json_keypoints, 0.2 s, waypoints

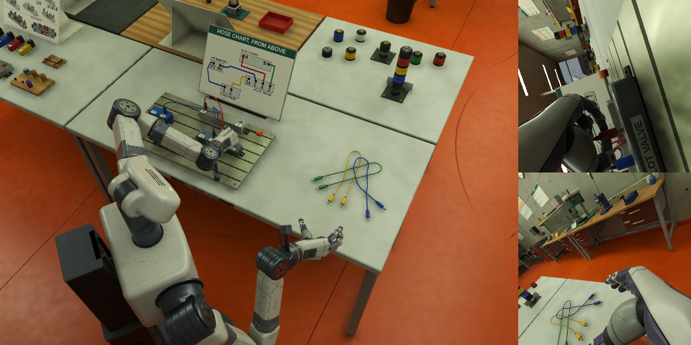R 519 -83 235, 58 72 -38, 76 -65 -6, 96, tips 15 -12 123, 21 106 124, 4 106 125, -13 107 122, -28 104 102. L 446 538 83, 10 91 -40, -100 9 -4, 2, tips 18 -34 107, 21 -57 108, 7 -45 63, -10 -43 56, -22 -42 50. Base. Camera 91 -665 1400, 24 57 -78, 90 -42 -4
{"right": {"points": [448.9, -168.6, 280.9, 475.1, -45.0, 238.3, 563.0, -120.4, 231.8], "thumb": [14.9, -12.0, 123.1], "index": [21.1, 105.6, 124.2], "middle": [3.9, 106.3, 125.3], "ring": [-12.5, 106.7, 121.6], "little": [-28.1, 104.4, 102.2]}, "left": {"points": [433.9, 429.3, 131.8, 434.7, 539.4, 83.0, 456.6, 537.4, 83.8], "thumb": [18.2, -33.9, 106.7], "index": [20.7, -56.6, 108.3], "middle": [6.6, -45.3, 62.8], "ring": [-10.0, -43.1, 55.7], "little": [-22.0, -42.3, 50.2]}, "base": [0.0, 0.0, 0.000]}

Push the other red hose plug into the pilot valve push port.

{"right": {"points": [449.0, -168.2, 280.9, 475.2, -44.6, 238.2, 563.2, -120.0, 231.8]}, "left": {"points": [433.6, 429.3, 127.8, 435.2, 539.4, 78.9, 455.1, 537.6, 79.6], "thumb": [20.2, -47.9, 98.7], "index": [21.7, -42.6, 98.3], "middle": [6.7, -44.6, 62.3], "ring": [-10.1, -43.2, 55.6], "little": [-21.4, -42.1, 50.4]}}
